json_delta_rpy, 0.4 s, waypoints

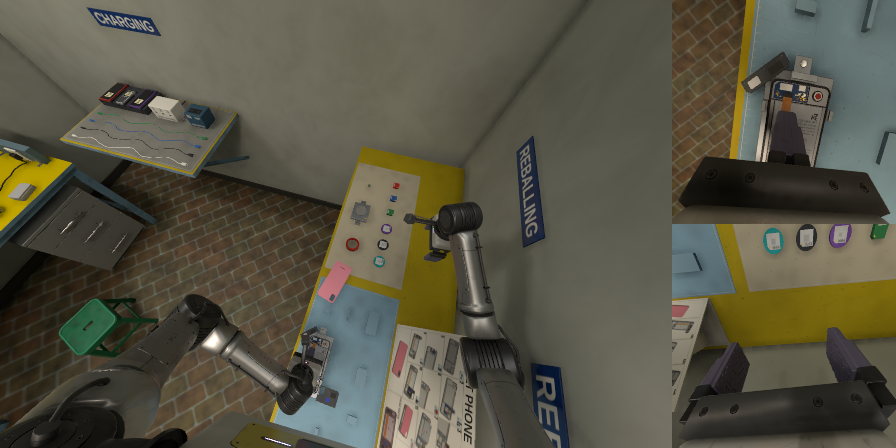R 537 -223 1140, 1 1 -100, 100 3 1, 94. L 139 84 910, 46 -3 -89, -7 -100 0, 0. Base. Camera 221 14 1799, 43 10 -90, 22 -98 0

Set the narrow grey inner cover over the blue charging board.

{"right": {"position": {"x": 0.0, "y": -0.1, "z": -0.1}}, "left": {"position": {"x": 12.9, "y": 1.7, "z": 29.0}, "rotation": {"roll": -3.3, "pitch": 2.2, "yaw": 12.1}, "grip": 0.43}, "base": {"forward": 0.5, "left": 0.1, "turn_left": 0.0}}
